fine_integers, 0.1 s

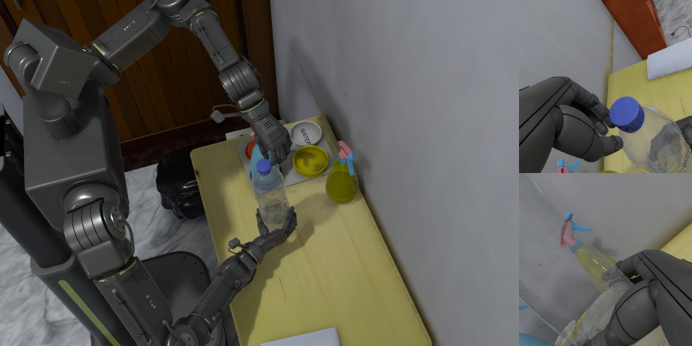R 464 -71 805, 35 93 3, 93 -35 4, 75, tips 12 -8 103, 19 81 107, 5 78 106, -10 78 103, -23 80 90. L 463 -73 1045, -1 0 -100, -47 88 1, 10, tips 14 -28 105, 17 -50 105, 4 -51 105, -11 -52 102, -23 -53 92. Base. Camera 316 -849 2083, 9 58 -81, 96 -26 -8
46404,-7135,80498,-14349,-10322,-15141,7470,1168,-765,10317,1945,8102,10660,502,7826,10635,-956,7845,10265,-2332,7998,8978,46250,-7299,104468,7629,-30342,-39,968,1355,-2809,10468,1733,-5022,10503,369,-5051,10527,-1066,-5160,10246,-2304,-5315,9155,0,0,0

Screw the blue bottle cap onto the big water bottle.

46618,-7307,80305,-12648,-11775,-13214,5976,666,900,10428,1923,6629,10845,441,7045,10576,-967,7225,10364,-2329,8017,9027,46264,-7338,104407,3326,-31064,44,1044,1286,-2770,10463,1833,-5123,10603,394,-5065,10540,-1066,-5084,10247,-2311,-5363,9158,-1,2,1
